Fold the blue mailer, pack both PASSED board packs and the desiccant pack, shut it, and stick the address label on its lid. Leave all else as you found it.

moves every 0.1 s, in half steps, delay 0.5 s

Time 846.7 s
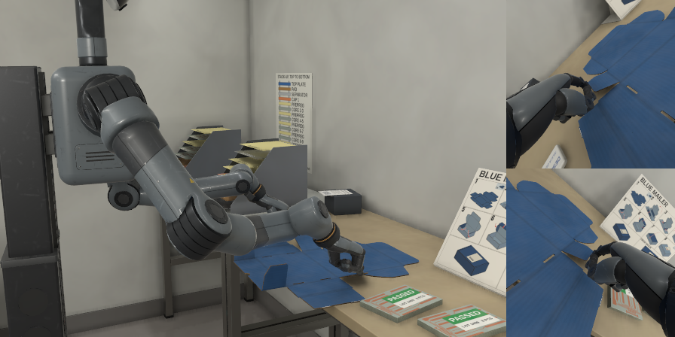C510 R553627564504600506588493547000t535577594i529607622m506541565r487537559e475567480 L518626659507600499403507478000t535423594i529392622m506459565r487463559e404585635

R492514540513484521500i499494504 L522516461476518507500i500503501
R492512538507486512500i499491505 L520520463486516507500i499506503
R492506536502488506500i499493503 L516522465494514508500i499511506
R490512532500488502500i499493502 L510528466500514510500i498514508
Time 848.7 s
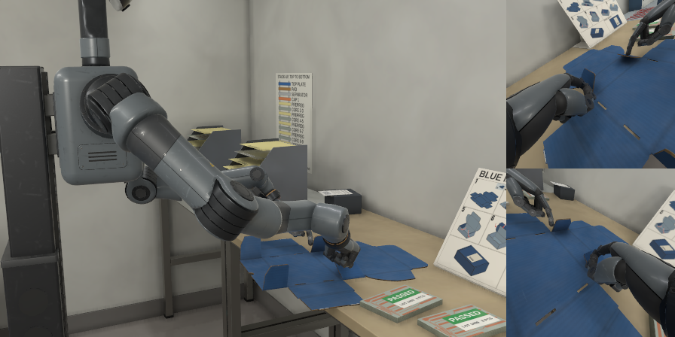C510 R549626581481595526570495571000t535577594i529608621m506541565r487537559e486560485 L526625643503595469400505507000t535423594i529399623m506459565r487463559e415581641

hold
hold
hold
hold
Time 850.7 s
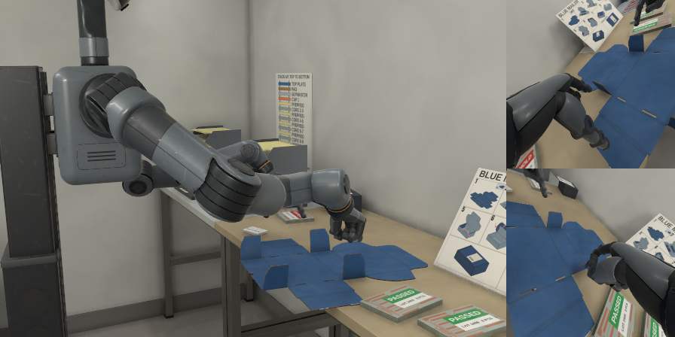C510 R552609570495599511564495577000t535577594i530610620m506541565r487537559e488549474 L522608654503599489401505516069t517512622i529396624m506456575r487460566e411578650

Rt502512487i501508491m500567483r492587496
Rt502505494i500503496
Rt499502498i500502498m500508491r499512491
Rm500506493r499507492
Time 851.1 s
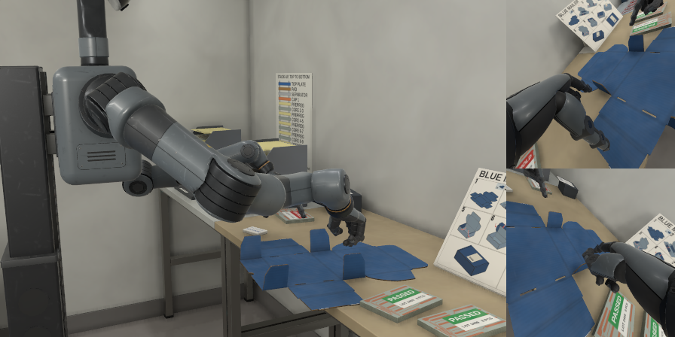C510 R552609570495599511564495577000t549584593i531624613m506544599r488534577e488549474 L522608654503599489401505516070t517512622i529396624m506456575r487460566e411578650

Rt498501500r499506493 Lt500496501i500501500
R485500479496498500500t494503500 L507498486502512498500t499487502i499507501
R462500452492494502500t497501500i500500499 L518498467506528496500t500482502i499511501
R447502431488490501500t497501500i500499500 L524498457510538495500t500485501i499509500
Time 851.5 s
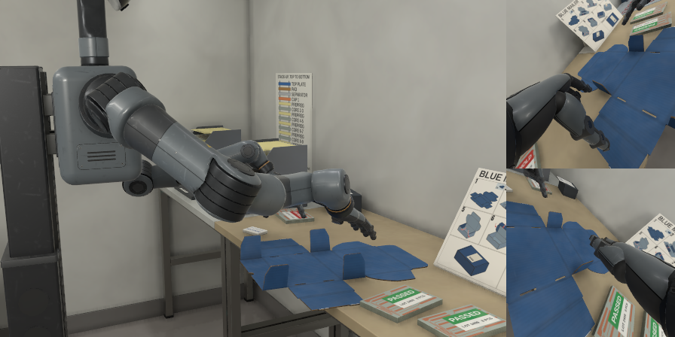C510 R552609570495599511564495577026t560602575i533642597m506647608r479637605e488549474 L522608654503599489401505516070t517512622i529396624m506456575r487460566e411578650

R440502423488488501500t502499500 L524498453510540495500t500488500
R436502419486488501500t501500500 L524498455510540495500t500488500i500506499
R436502421486488501500t501500500i500501500 L524498457510538495500t500486500i499508499
R434502421486488503500 L524498457508540494500i499509499
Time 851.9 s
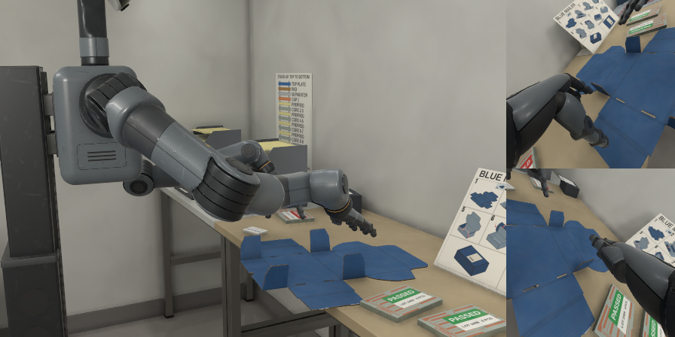C510 R551609569495599510563496577028t559603574i533643596m506652601r478643598e487548472 L522608653503599489402505519063t517508623i528401626m506456575r487460566e411578650

R434504423486490503500t501500500 L524498455508540494500t500498500i499510500
R429516430490496502500t499500500 L522500453508538492500t500501500i499511500
R425530442494504500500 L520502451508538494500t500501500i500505500
R420544458498514500500t497501500 L511510442508536494500t500499500i500504500
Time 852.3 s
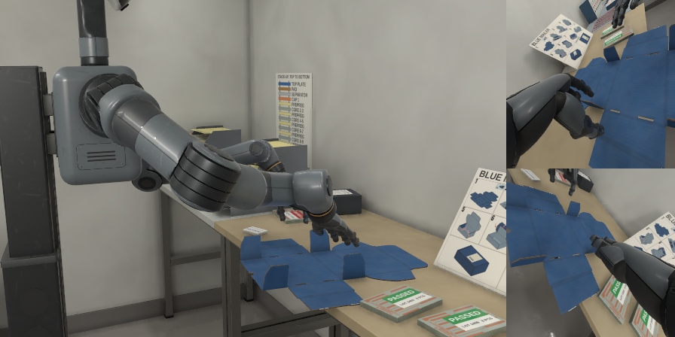C510 R538610552494600500557503582027t558603574i533642597m506653601r478644597e480541459 L528608644505600496412506547040t517490624i527411626m506456575r487460566e418575652

R417554474502520498500t498501500i500501499 L497520432508530494500t500500499
R417562482504524498500i500499500 L480530429504520496500t500493499i499509499m500500499r500500499
R419562482504524496500t502499500i500499500 L465536434t500498500i500501500m500501500r500500501
R437574487504522496500t501500500e422566496 L461546440500502500500m500500501e465532472
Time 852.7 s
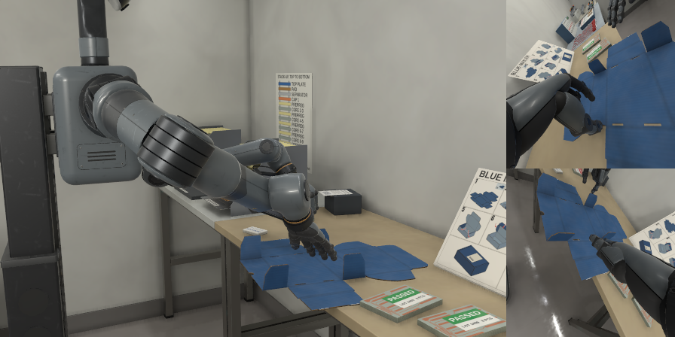C510 R521612534494599490552511585029t560603574i533643596m506653601r478644597e470528448 L534608633510599501433506574025t517483624i526425625m506456575r487460566e426571652

R460586496504518496500 L465554448m500500501r500500501
R488586503502514496500 L478558467
R510572506500508498500 L493554486
R514544507 L498538498
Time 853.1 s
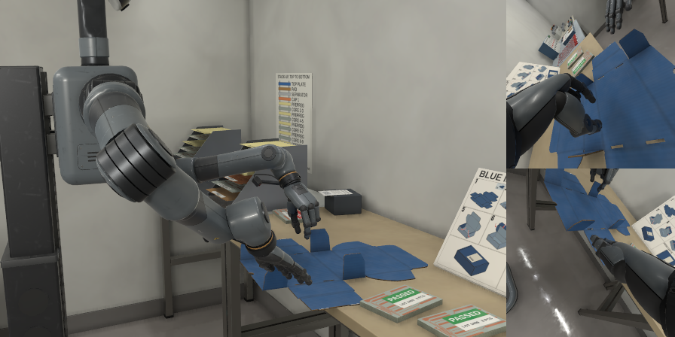C510 R503624528494600493564509576028t557603574i533643597m506653601r478644597e457532442 L532613619513599504449503586019t517479623i526430625m506456575r487460566e429572649

R508518504
hold
R498498500
hold
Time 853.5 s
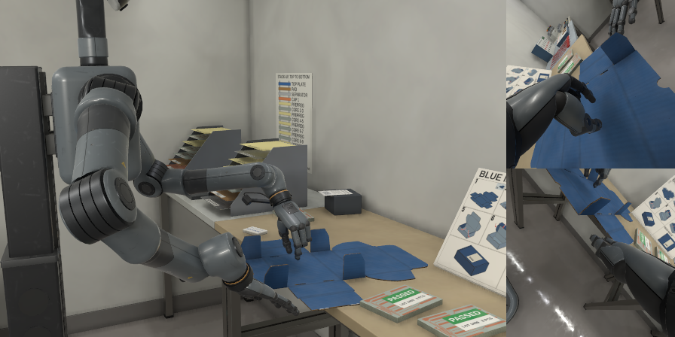C510 R496641528496600496574506567028t559603574i533642596m506653601r478644597e442548445 L526624609513599504449503586021t517480624i526428625m506456575r487460567e422578644

hold
R522500505502502500500 L502512502
R541502512 L502522502
R545500514 L502522502
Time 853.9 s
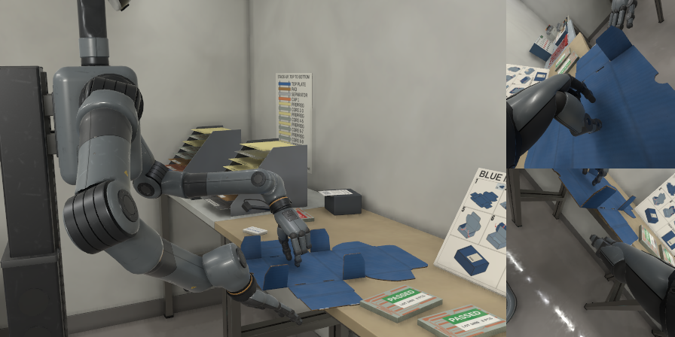C510 R498646529496600496574506567028t558603574i533642596m506653601r478644597e441553447 L525628609513599504449503586021t517480624i526428625m506456575r487460567e422578643

R537498512 L502520502
R528488507 L500524502t499499500
R520476503 L500528502
R516458497500492500500
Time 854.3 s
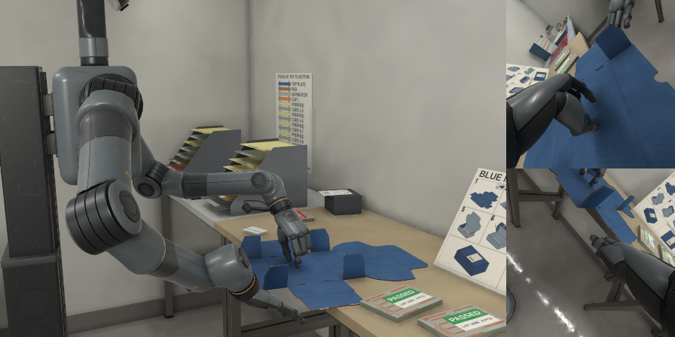C510 R501645529496600497575505566028t558603574i533642596m506653601r478644597e442553448 L525629609513599504449503586021t517480624i526428625m506456575r487460567e422578643

R514444495500484500500 Lt499498500
R518438495500476500500
R522438499500470500500 Lt499497500
R530438507498464502500m500501499
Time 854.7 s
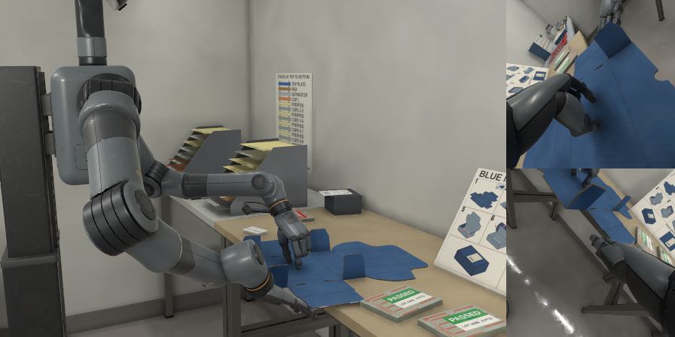C510 R508644531496600497575505566028t558603574i533642596m506653601r478644597e449554450 L526630609514599505449503586022t517481623i526428625m506456575r487460567e423578643

R535440516496460502500 Lt499496500i500498500
R535444524494460504500
R529448529492464506500m500502498
R526450537488464505500 Li500502500m500500499
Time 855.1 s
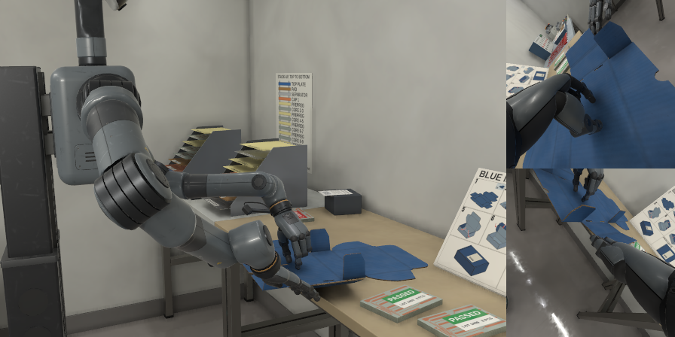C510 R510631530497600497565505576027t558603574i533642596m506652603r478644597e455543446 L526630609514599505448503586022t517481623i526429625m506456575r487460567e423578643

R524452543484464505500 Lt500492499i499507499m500500497r500500498
R520458549484466505500m500502498 Lt500487498i499512498r500500497
R517468551484470505500 Lt501486498i499513498m500500497
R514478547486476503500 Li500507498m500500497r500500497
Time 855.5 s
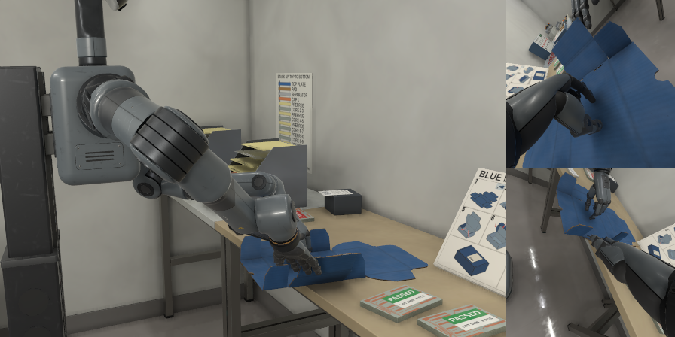C510 R516620532497600493543508590027t558603574i533642596m506652602r478644597e469526447 L526630609513599505448503586022t517481623i526428624m506456575r487460567e423578643

R512484537490480502500m500502497 Lt500501501i501490502m500500503r500500502
R520478505494486502500m500501498
R529468473498490500500m500502497 L502520498t499503501
R536458456500492500500m500501498 L502494500t499502501i501493501m500500501
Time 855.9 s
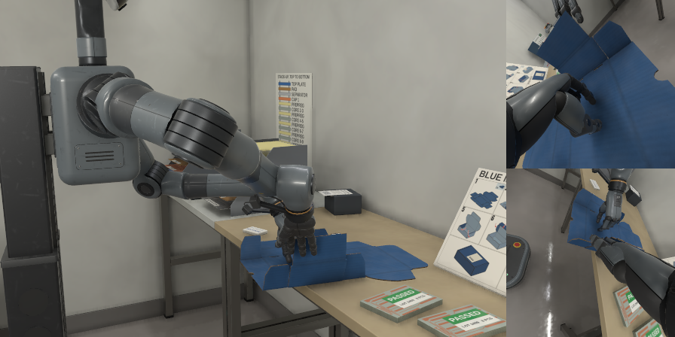C510 R520609541497598480515521597028t558603574i533642596m506653602r478644597e480523454 L526630610513599506448502586017t517480623i525436623m506456573r487460565e423578643

R538454466500490500500m500501499 L506462508i501493501
R531460514498488500500 L519432527
R521472565494488500500m500500501 L528426547t500499500i500499500
R515494595492490500500m500499502e558532573 L535434562i500501500
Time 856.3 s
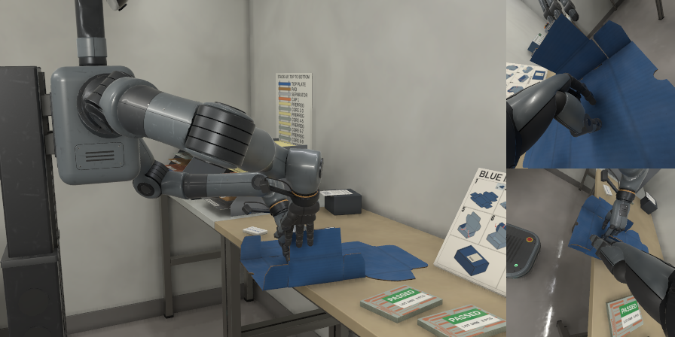C510 R523603545499596472502528596028t558603574i533642596m506653601r478644597e487525460 L526630610513599505448502586018t518479623i525433624m506456575r487460566e423578643

R511518601494490500500 L541442570500502498500
R503536596496492500500 L544454572502508494500
R498546588498494500500 L551462569505514488500i500501500
R494552584498494498500m500499500 L553472569509522480500
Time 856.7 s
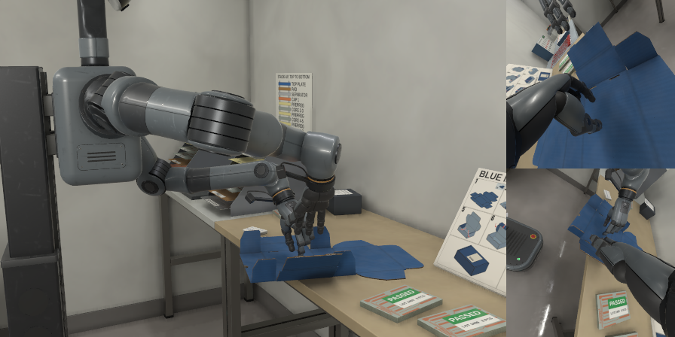C510 R530594543502596472494528596029t558603574i533642596m506654599r478644597e487519459 L528620613513599504449503586023t517481624i526426625m506456575r487460566e424577645

R492558582498494498500 L553484567509528474500
R490570576 L541508554507524480500
R489576566500498498500 L524526533505514488500
R488572547 L509522512504506494500
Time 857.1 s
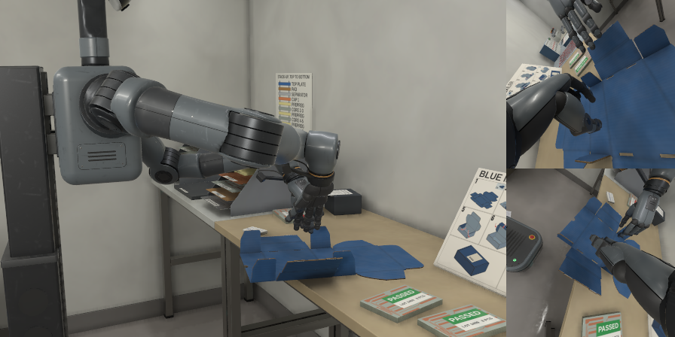C510 R532598562503595468488532594028t558603574i533642596m506654601r478644597e498528476 L536610626515599504451504587022t517480624i526427625m506456575r487460566e432569651

R488558533
R493532516 L498500498
R496512504
hold
